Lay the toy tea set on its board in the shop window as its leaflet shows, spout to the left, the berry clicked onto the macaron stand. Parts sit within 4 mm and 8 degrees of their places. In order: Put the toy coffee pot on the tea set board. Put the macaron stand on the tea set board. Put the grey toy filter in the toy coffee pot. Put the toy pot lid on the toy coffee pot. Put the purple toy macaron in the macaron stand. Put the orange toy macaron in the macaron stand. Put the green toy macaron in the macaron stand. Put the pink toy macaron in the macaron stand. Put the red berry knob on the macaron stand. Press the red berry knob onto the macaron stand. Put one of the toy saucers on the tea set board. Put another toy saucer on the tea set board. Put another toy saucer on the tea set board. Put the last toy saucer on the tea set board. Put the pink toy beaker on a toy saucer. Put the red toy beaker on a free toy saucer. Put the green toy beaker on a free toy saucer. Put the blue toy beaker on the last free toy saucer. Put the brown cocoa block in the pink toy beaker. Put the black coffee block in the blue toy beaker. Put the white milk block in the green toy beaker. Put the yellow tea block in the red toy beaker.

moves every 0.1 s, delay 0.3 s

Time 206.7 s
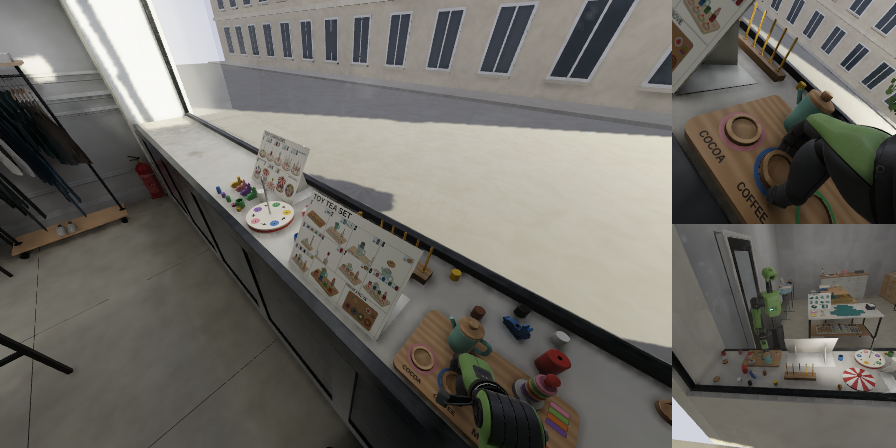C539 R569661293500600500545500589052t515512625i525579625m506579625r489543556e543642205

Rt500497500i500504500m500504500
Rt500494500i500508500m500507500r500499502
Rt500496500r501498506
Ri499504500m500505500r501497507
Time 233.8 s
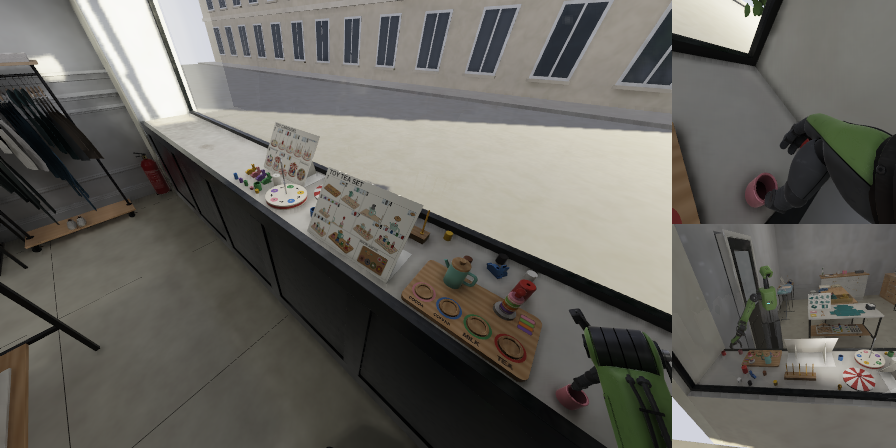C539 R641649286500600501597500477065t515507624i524587625m506587626r490540566e595622224

hold
hold
R498499498500500500500
hold
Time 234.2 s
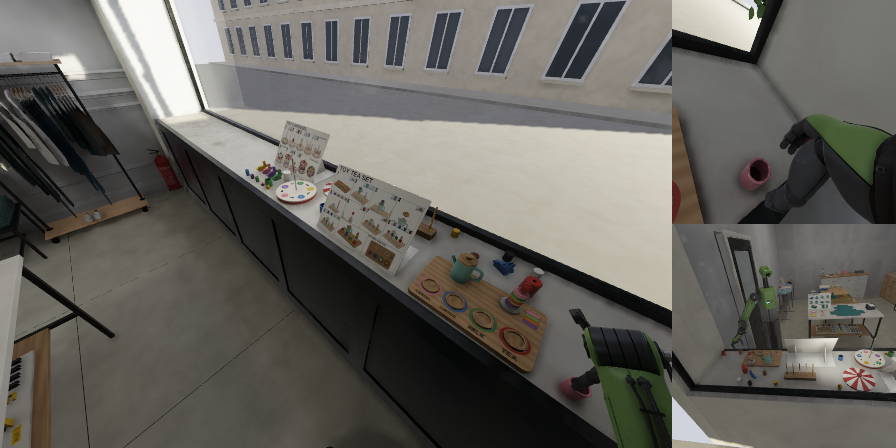C539 R640649286500600500597500477065t515507624i524587625m506587626r490540566e595622223

hold
hold
hold
hold
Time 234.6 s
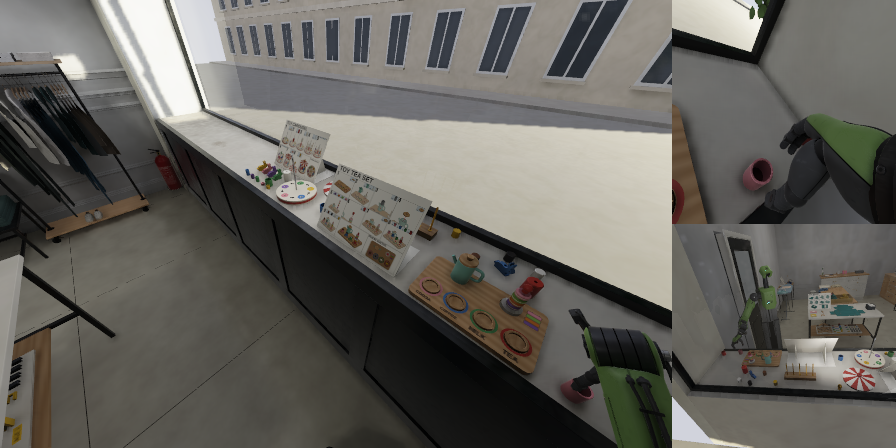C539 R640649286500600500597500477065t515507624i524587625m506587626r490540566e595622223

R501506504500495500500t500503500i500497500m500497500
R502514509500491500500t500505500i500495500m500495500
R502522509500489500500t500505500i500495500m500495500
R502524507500489500500t500501500i500499500m500499500
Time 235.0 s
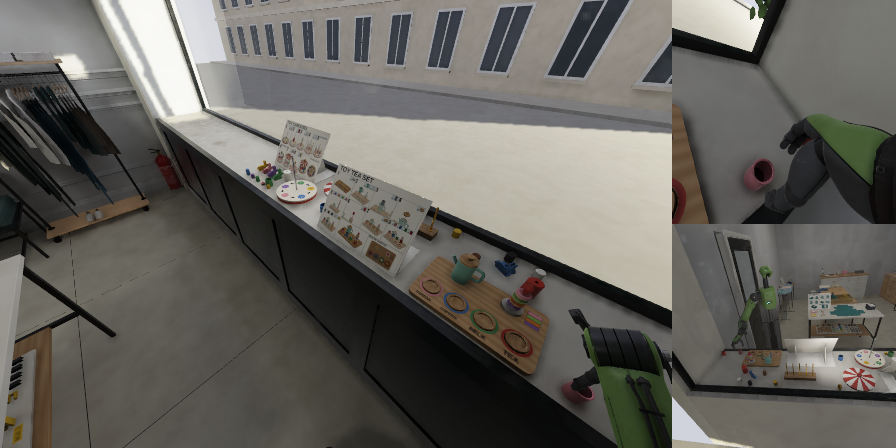C539 R640649286500600500597500477065t515507624i524587625m506587626r490540566e594622223

R501520504500492500500t500506500i500497500m500497499r500500499
R500513501500495500500t499502500i500498500m500498500r500500501
R499507500t500504500i500497500m500497500r500500499
Rt500499500i500499500m500499500r500500501
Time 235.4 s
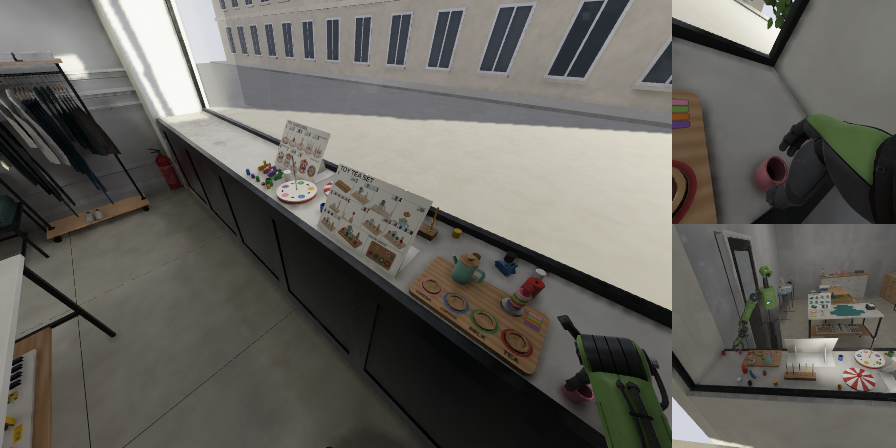C539 R641657289500600500600500491056t516511624i524582625m506582626r490540566e592624222

R500501501
Rt500499500
R500500500
hold
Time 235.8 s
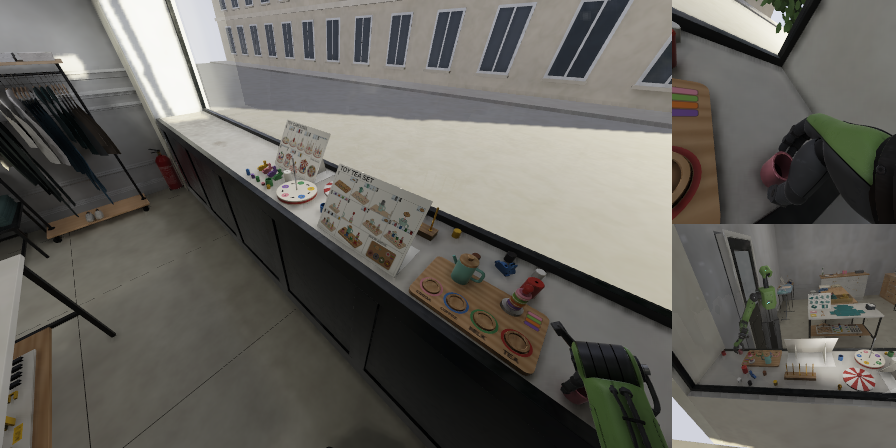C539 R641661289500600500600500495050t515515624i524580625m506580625r490540566e591625221

Rt500504500i500496500m500496500
Rt500505500i500495500m500495500
Rt500505500i500495500m500495500
Rt500504500i500495500m500495500
Rt500504500i500495500m500495500
Rt500504500i500495500m500495500
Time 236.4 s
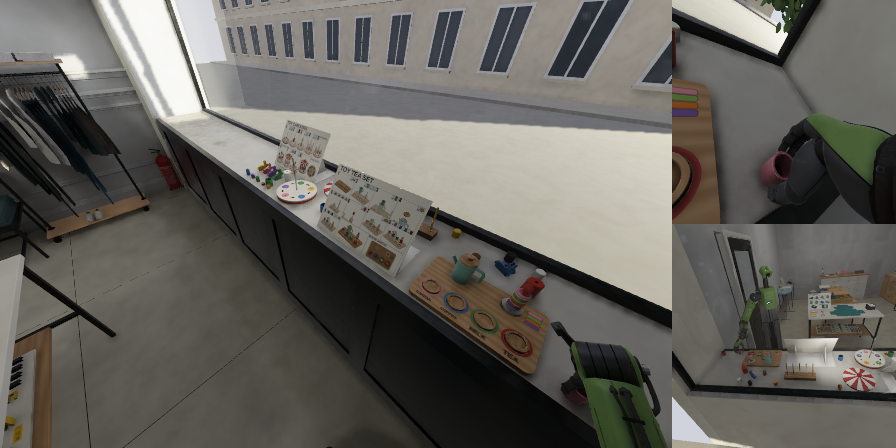C539 R641661289500600500600500495044t515517624i524576625m506576625r490540567e591625221

Rt500499500i499500500m500495500
Rt500503500i499499500m500499500r500500499
Rt500509498i499497499m500498499r500500498
Rt501515497i500494499m500496498r500500497
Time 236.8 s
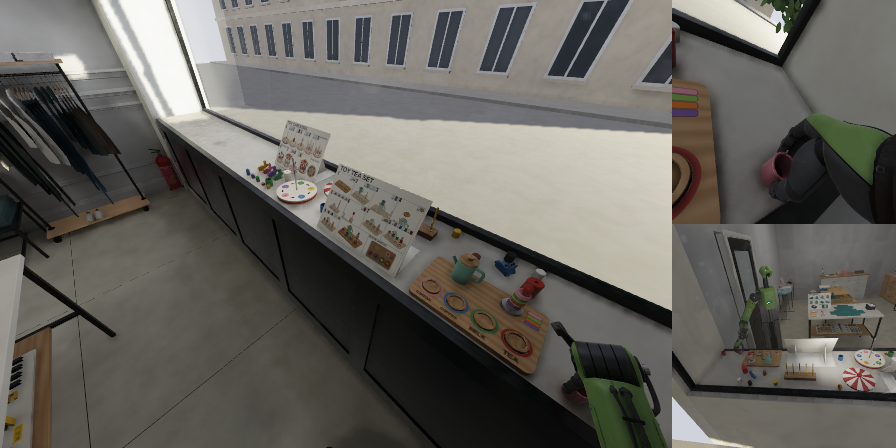C539 R641661289500600500600500495037t515519625i524571626m506571626r490540567e591625221

R500499501i500494499r500500497
R498493502i500492499m500493498r500500497
R495486505500498500500r500500497
R489481513500493500500r500500497
R483481520500487500500r500500497
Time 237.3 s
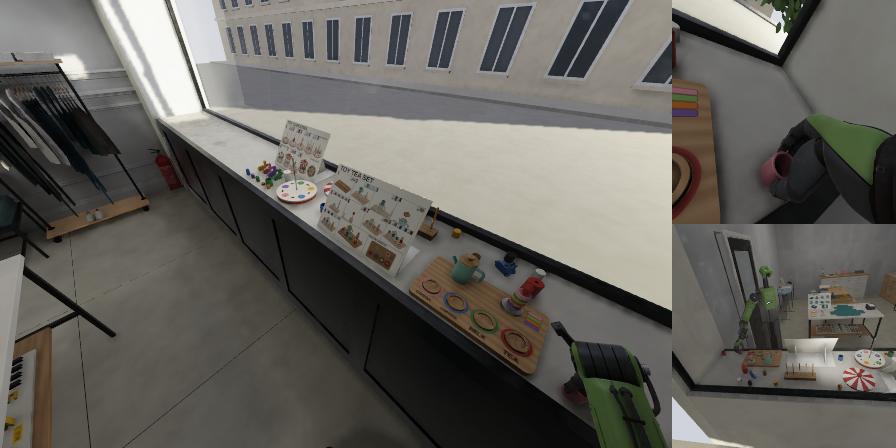C539 R641661289500600500600500495035t515521624i524572625m506571625r490540564e591625221

R479485524500484500500
R478488525500482500500t501513498r500501497
R478489526500482500500
R477488528500482500500
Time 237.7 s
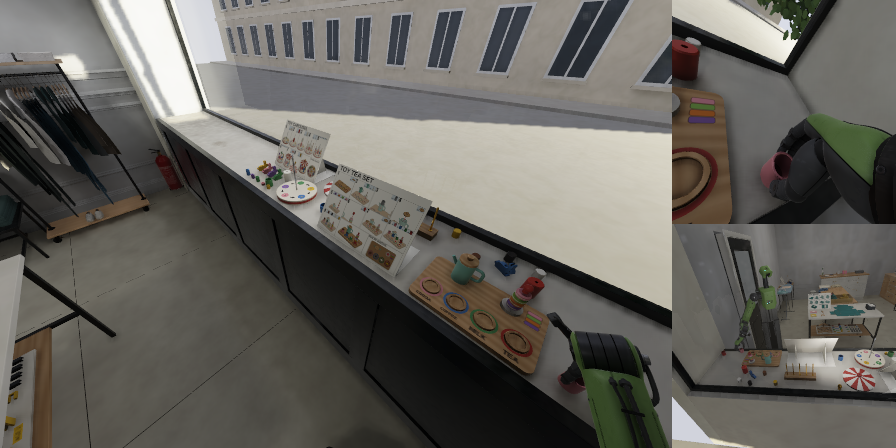C539 R637654294500600500600500505035t515521624i524571626m507571625r490540560e591625224

R476488529501483500500r500501499
R475488530500483500500
R474488530500482500500
R473488531500482500500t502513497r500501499
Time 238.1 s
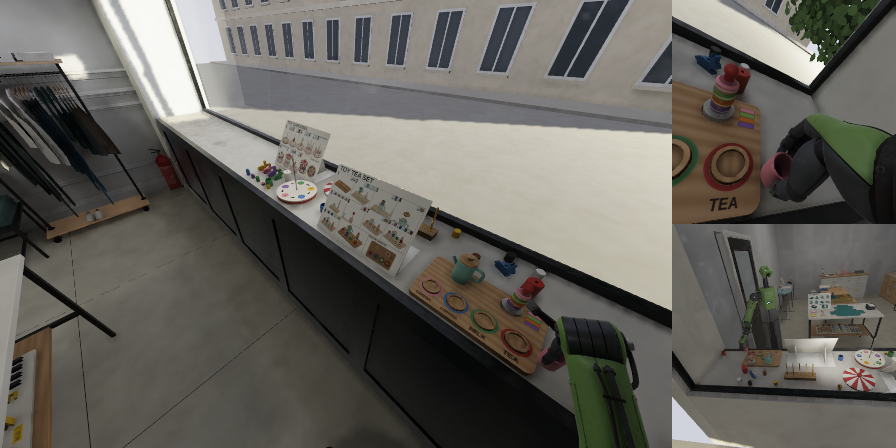C539 R627648306500600500594500533035t515521624i524570626m507570625r490541557e585628232

R473489532500483500500
R473490533500483500500
R472494533500483500500
R471499533500482500500
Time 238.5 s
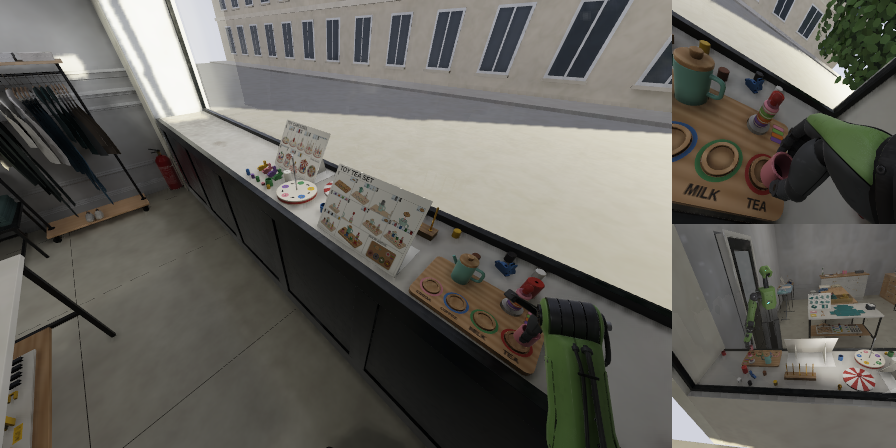C539 R618644317500600500585500553035t515521624i524570626m507570625r490542556e580629239

R470504534500482500500
R469507536501482500500
R468510537501483500500
R467510539500483500500
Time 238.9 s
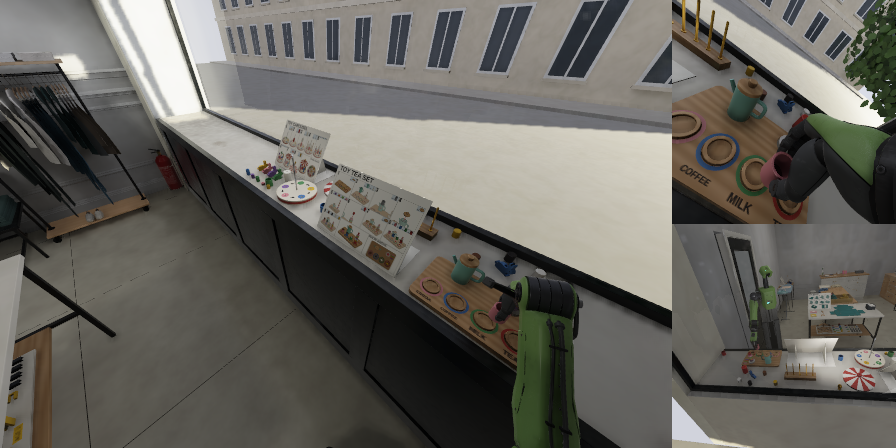C539 R607641330500600500569500572035t516521624i524571626m507570625r490543556e573629251

R466510539500483500500
R467510539501485500500
R471509534501487500500
R475507528500490500500
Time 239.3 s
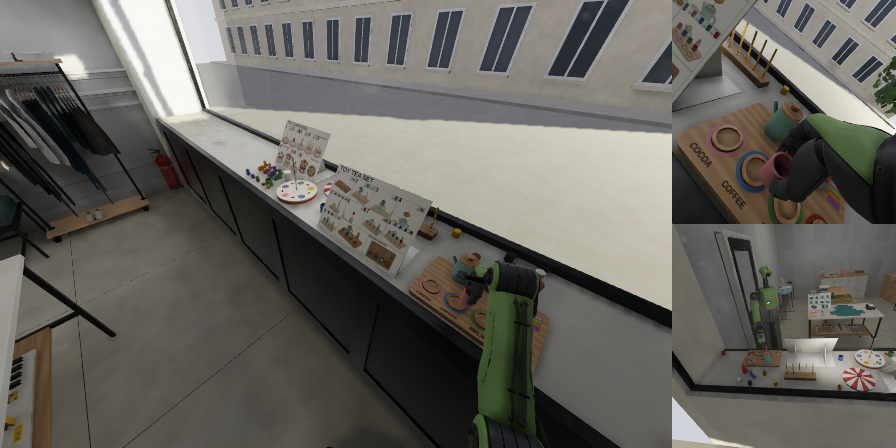C539 R595645345500600500549500587035t516521624i524571626m507570625r490543556e563628261

R481505520500493500500
R487504514500495500500
R493502508
R497500503501499500500
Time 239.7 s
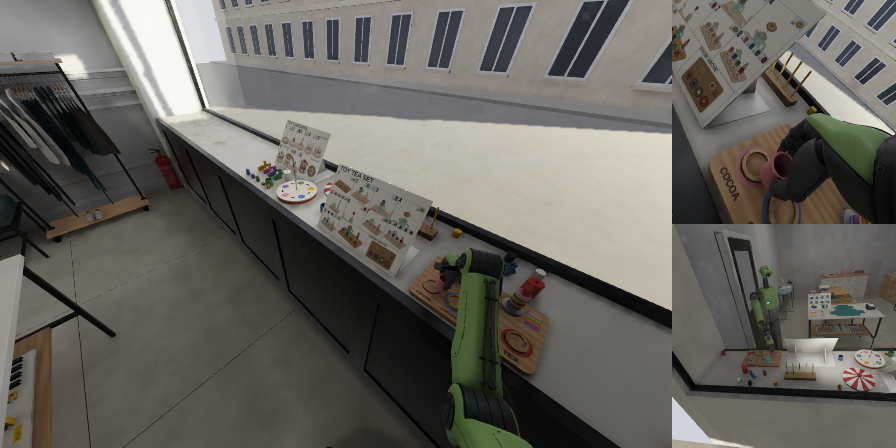C539 R583649360500600500531500595035t516521624i524571626m507570625r490543556e556623270

R499500501
hold
hold
R500506500
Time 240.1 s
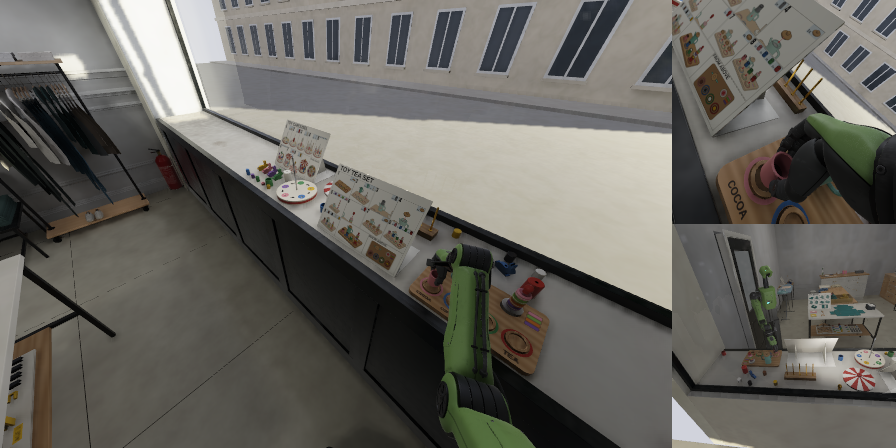C539 R579650364500600500526500597035t516521624i524571626m507570625r490543556e554622273

R500511500
R500514500
R501511500
R500507500
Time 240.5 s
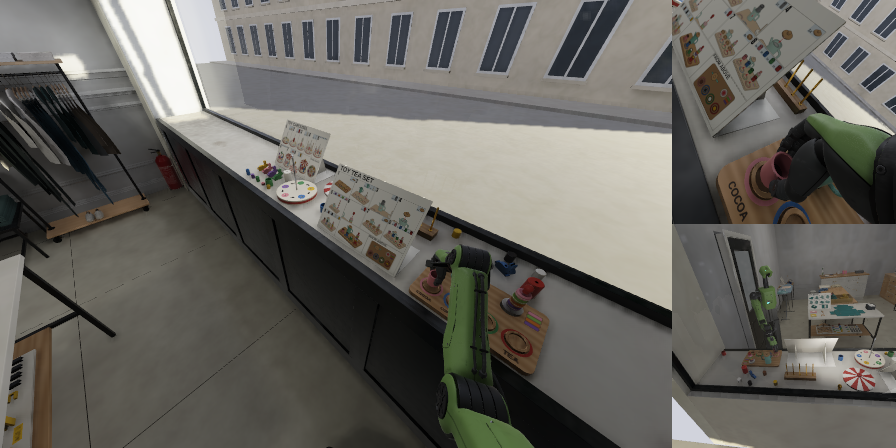C539 R579651364500600500526500597035t516521624i524571626m507570625r490543556e554622273

R500502500t501513498i498492498
hold
hold
Rt501507499i500496499m500497499
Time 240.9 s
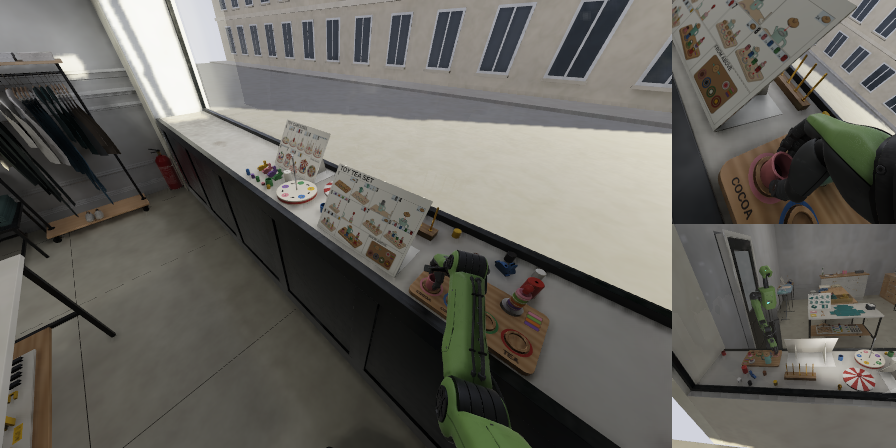C539 R579655364500600500526500597035t516521624i524571626m507570625r490543556e553623272

Rt500501500i501500500m500501500
Rt500499500i501502500m500502500
Rt500498500i500503500m500503500
Rt500497500i500504500m500504500
